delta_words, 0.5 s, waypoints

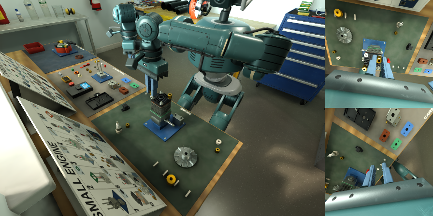R -130 342 680, 1 100 0, -2 0 100, 20. L -31 329 461, -1 100 -1, -67 0 75, 15. Base. Camera 528, 1 67 75, 100 -2 0

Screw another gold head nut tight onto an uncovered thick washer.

R right 0 L right 1 down 7 away 8 ccw 1 close 6
